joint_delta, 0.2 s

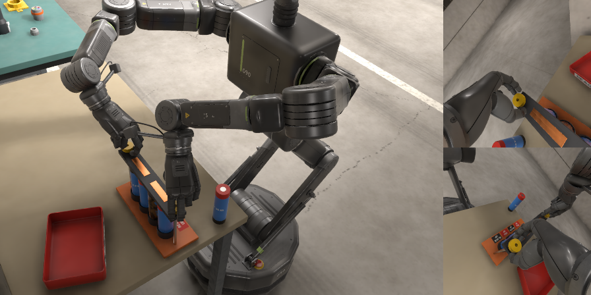R joints 98 28 -97 77 129 -73 -71, 487 -63 178, 0 -2 -100, -39 92 -1, 33, tips 14 24 124, 24 71 125, 6 74 125, -10 43 56, -22 41 51. L joints 120 25 -124 103 83 -90 136, 494 183 180, 0 0 -100, -46 -89 0, 38, tips 14 -20 124, 24 -72 126, 6 -73 126, -10 -41 61, -22 -40 55. Torso joints 272. Base. Camera 805 651 925, -49 -52 -69, -78 62 9

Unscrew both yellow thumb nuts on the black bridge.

R549574438643419701799502t500497500i501500500m500499500r500499502l500499504 L527576483594381619313499t501500500m500500499r501502504l501501504 B500500500
